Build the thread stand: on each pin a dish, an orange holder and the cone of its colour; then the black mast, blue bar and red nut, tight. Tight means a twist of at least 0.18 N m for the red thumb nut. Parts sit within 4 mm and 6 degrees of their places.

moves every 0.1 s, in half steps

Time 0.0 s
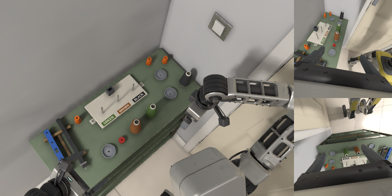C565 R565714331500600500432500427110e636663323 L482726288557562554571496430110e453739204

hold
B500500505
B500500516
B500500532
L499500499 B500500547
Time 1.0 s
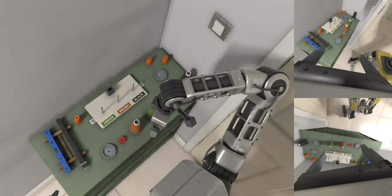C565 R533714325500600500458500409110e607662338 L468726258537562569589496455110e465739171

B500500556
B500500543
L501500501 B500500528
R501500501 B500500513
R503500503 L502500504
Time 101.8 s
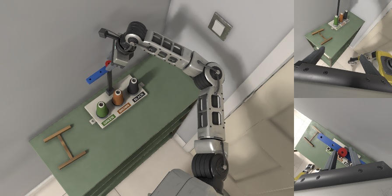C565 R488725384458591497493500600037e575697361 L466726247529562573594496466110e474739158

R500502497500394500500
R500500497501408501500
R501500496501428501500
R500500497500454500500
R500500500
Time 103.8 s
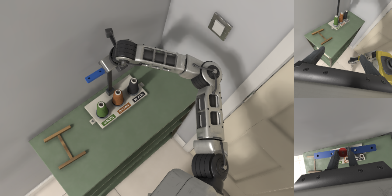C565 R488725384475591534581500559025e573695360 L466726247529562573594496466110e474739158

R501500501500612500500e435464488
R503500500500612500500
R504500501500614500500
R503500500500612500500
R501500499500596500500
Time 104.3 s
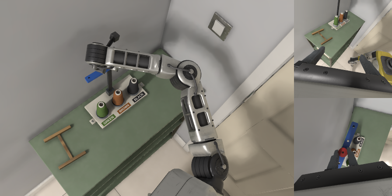C565 R488725385516591539592500461025e552688356 L466726247529562573594496466110e474739158

R501500499500572500500
R501500499500544500500
hold
hold
R500500500500472500511
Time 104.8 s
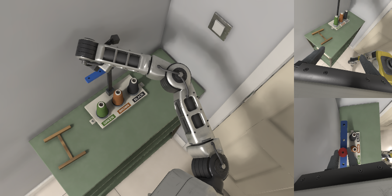C565 R488725385525591534580500440026e544688352 L466726247529562573594496466110e474739158

R499500501500442500500
R500500503500414500500e567504525
R499498501500398500500
R499500499500390500500
R497500500500388500500
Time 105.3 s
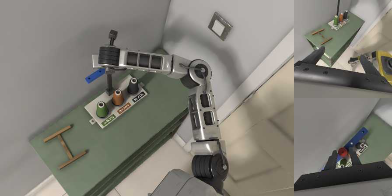C565 R488725385490591541597500523036e562691358 L466726247529562573594496466110e474739158

R497500500500388500500
R499500499500388500500
R499500499501390499500
R499500499501392499500e533512500
R499500499500392500500
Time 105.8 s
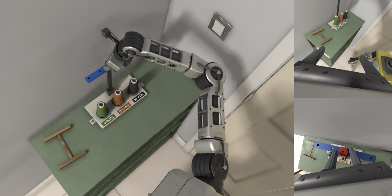C565 R488725384460591513532500595036e576697361 L466726247529562573594496466110e474739158

R500498497500392500500
R500502497501392499500
R500500497501394501500
R500500497501408501500
R501500499500426500500
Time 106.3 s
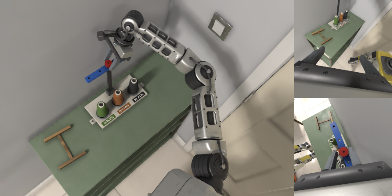C565 R488725384465590476444500583036e568696360 L466726247529562573594496466110e474739158

R500500497500454500500
hold
R501500501
hold
R499500501501500499479
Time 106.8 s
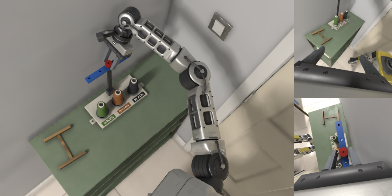C565 R488725384468590472433500575036e562695359 L466726247529562573594496466110e474739158

R499500501501520499500
R500500500500548500500
R501500501501574501500e565506506
R500502503501594501500
R497502503500604500500
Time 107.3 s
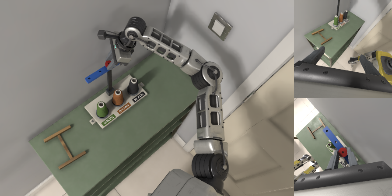C565 R488725384458591495487499599026e573696360 L466726247529562573594496466110e474739158

R499502504500608500500
R500502503499608501500
R502502504499608501500
R500502503500608500500
R500502503500610500500e452466493
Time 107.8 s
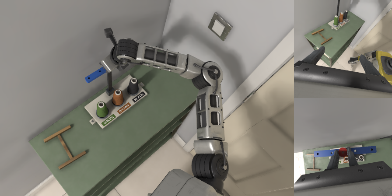C565 R487725385473590533576500565026e573696360 L466726247529562573594496466110e474739158

R501502501500612500500
R503502503500614500500
R503502503500614500500
R504502501500612500500
R503500500500602500500
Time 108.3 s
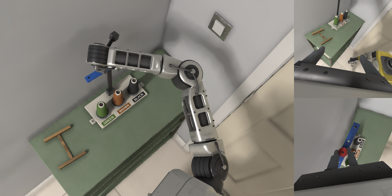C565 R488725385514591540594500467026e554688356 L466726247529562573594496466110e474739158

R501500499500580500500
R501500499500554500500
hold
R501500499500506500500
hold
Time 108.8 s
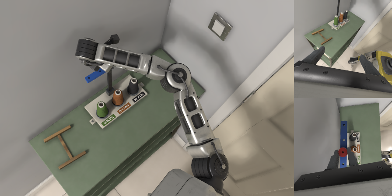C565 R488725385526591534579500438026e544687352 L466726247529562573594496466110e474739158

hold
R499500501500472500511
R499500501500440500500
R500500503500414500500e567502525
R499500501500398500500
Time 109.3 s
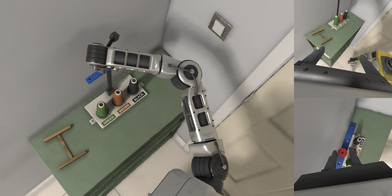C565 R488725385507590542598500482037e553688356 L466726247529562573594496466110e474739158

R497502500500390500500
R497500500500388500500
R499500499499388499500
R499500499500390497500
R499500499501390499500
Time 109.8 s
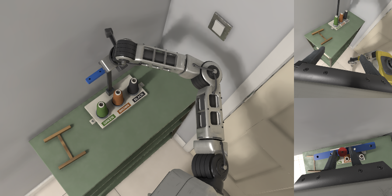C565 R488725385469591528566499575037e572695360 L466726247529562573594496466110e474739158

R499500499500392500500e531514502
R499500499500392500500
R499500499500392500500
R500502497500392500500
R500500497500394500500
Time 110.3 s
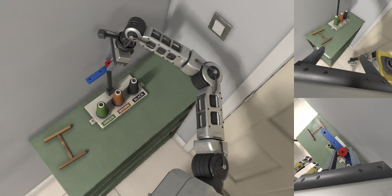C565 R488725384460591488473500596037e573697361 L466726247529562573594496466110e474739158

R500500497501408501500
R500502497501428501500
R501500499501456499500
R500500500501482499500
hold
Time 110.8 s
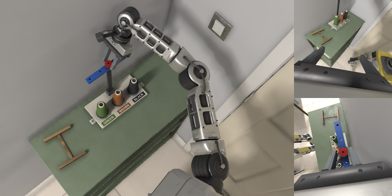C565 R488726384469591472433500574037e562695359 L466726247529562573594496466110e474739158

hold
R500500500500528500479e530498503
R500500503500558500500
R503500503500582500500
R501500501500598500500
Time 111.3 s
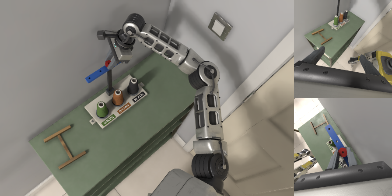C565 R488726384460591489473500596024e571696360 L466726247529562573594496466110e474739158

R500500503500606500500
R500500503500608500500
R500500503500608500500
R501500501500608500500e483482498
R501500501500610500500
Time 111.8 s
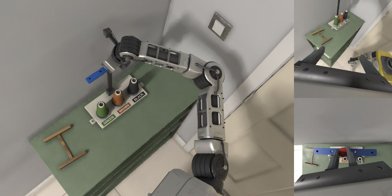C565 R488726385469591528566500575024e575696360 L466726247529562573594496466110e474739158

R503500503500612500500
R501500501500612500500
R501500501500614500500e423466483
R503500500500614500500
R503500500500610500500
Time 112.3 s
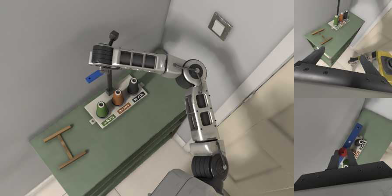C565 R488726385508591541598500480024e557688357 L466726247529562573594496466110e474739158

R501500499501594499500
R501500499501574499500
R501500499501544499500
R503500500500518500500
R503500500
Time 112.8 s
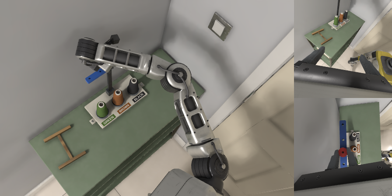C565 R488726385526591533578500438024e544687352 L466726247529562573594496466110e474739158

hold
R500500500501498499513
R500500500501478499500
R499500501500452500500e537496513
R500500503500424500500
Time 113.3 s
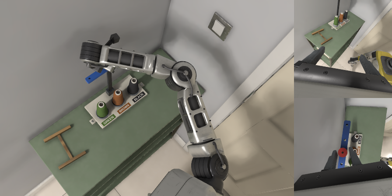C565 R488726385517591539591500458037e548687354 L466726247529562573594496466110e474739158

R499500501500402500500
R497500500500392500500
R497500500500390500500
R499500499500388500500
R497500497500388500500
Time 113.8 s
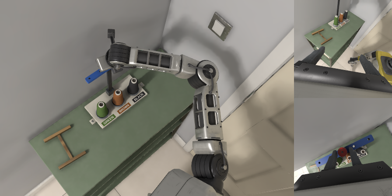C565 R488726385476591535583500555037e569693360 L466726247529562573594496466110e474739158

R499500499501388499500e550520505
R499500499501390499500
R499500499500392500500
R499502499500394500500
R499500499500394500500
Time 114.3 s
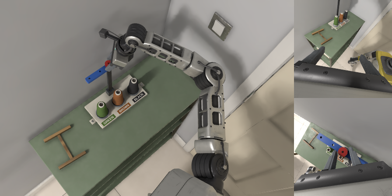C565 R488726384458591499499500600037e576698361 L466726247529562573594496466110e474739158

R500500497501392499500
R500500497501402501500
R500500497501422501500
R501500499501446501500
R501500499500474500500
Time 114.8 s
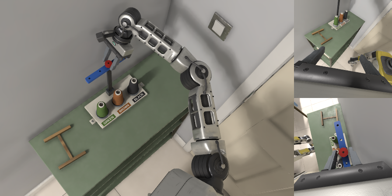C565 R488726384468590472434500575037e563695360 L466726247529562573594496466110e474739158

hold
hold
R499500501501528499479e530496500
R499500501501558499500
R501498501500582500500
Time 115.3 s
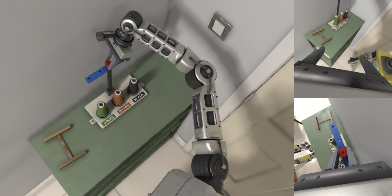C565 R487726384462591482457500590025e567695360 L466726247529562573594496466110e474739158

R500500503500598500500
R500500503500606500500
R500500503500608500500
R500498503499608501500
R500498503500608500500
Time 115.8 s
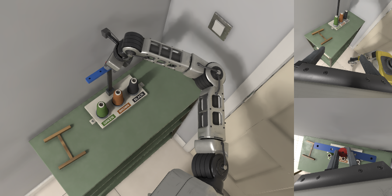C565 R488726385464591521550500586025e576697361 L466726247529562573594496466110e474739158

R501498501500610500500e466472495
R501500501501612501500
R503498503501612501500
R501500501500612500500
R503500500500612500500e416466476
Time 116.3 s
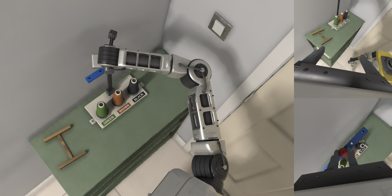C565 R488726385500591542600499501025e561690358 L466726247529562573594496466110e474739158

R503500497501612501500
R504498498501596501500
R501498499500574500500
R501498499501544501500
R501498499501516501500
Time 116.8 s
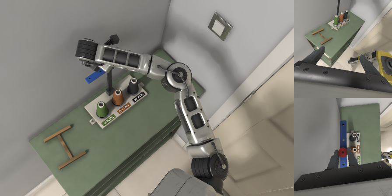C565 R489726385526590534579500438025e544686352 L465726247529562573594496466110e474739158

hold
R500500500500500500500
hold
hold
R499498501500472500512
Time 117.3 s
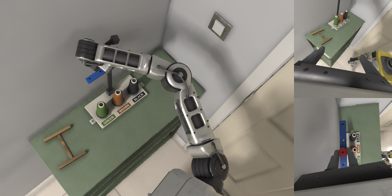C565 R488726385526590534580500440026e544686352 L466726247529562573594496466110e474739158

R499498501500442500500
R499500501500414500500
R499500501500398500500
R499500501500390500500
R499500499500388500500
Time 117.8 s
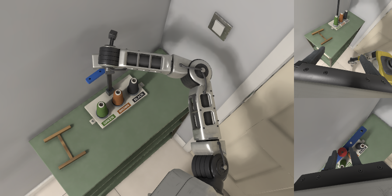C565 R488726385490590542597500523037e562690358 L466726247529562573594496466110e474739158

R499500499499388499500e573528513
R499500499499388499500
R497500497500390500500
R499500499500392500500
R499500499500392500500
